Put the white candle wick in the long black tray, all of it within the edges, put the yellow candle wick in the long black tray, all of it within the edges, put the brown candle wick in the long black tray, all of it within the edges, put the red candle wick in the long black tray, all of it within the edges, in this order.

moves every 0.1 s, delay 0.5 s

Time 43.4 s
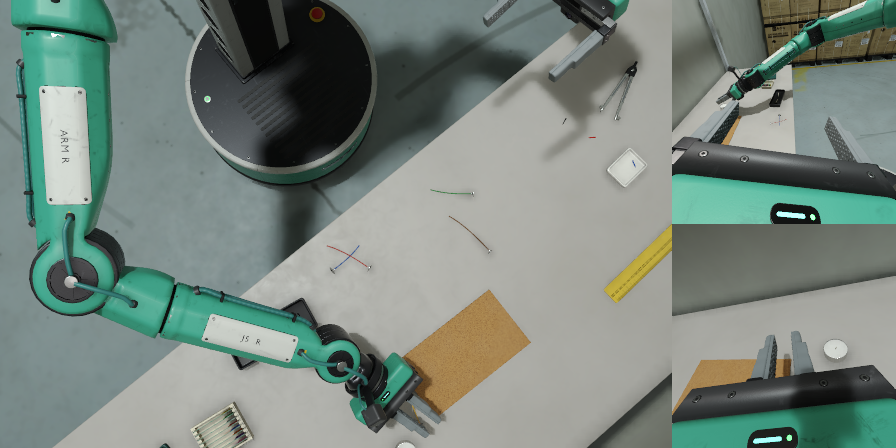C583 R542731194566541437428511432019e424676258 L563671329427520434440527575110e582727426

R495503504502509505500
R496502503501506504500
R498500502501503502500
R499499501
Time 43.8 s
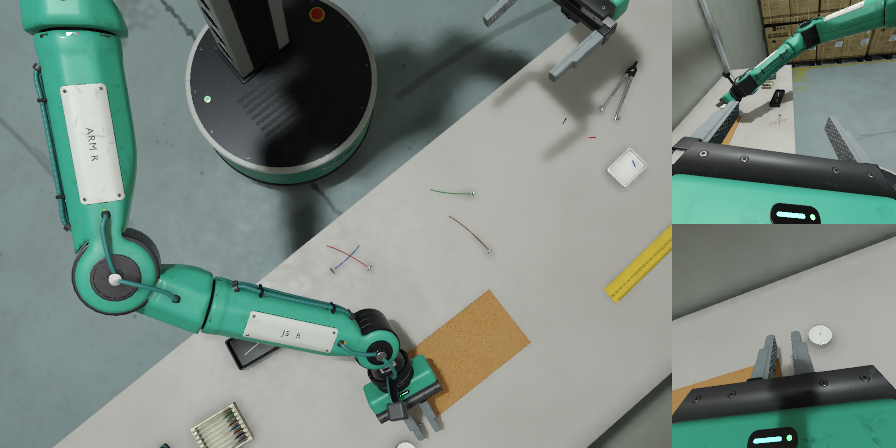C583 R541736192543550425411506454019e433675259 L563671329427520434440527575110e582727426

hold
hold
Re507493499
Re509485498
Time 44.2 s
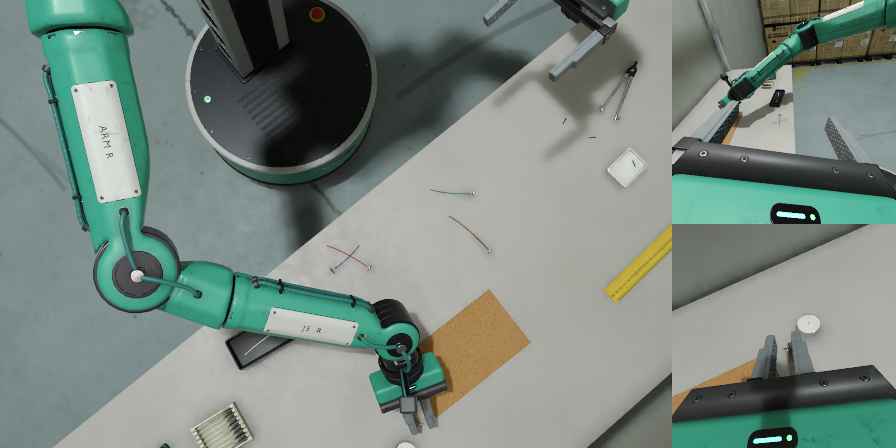C583 R539738193527556421405500468019e439675259 L563671330427520434440527575110e582727426

Re512478497
R499499501e513477498
R499499501e515475499
Re517477500
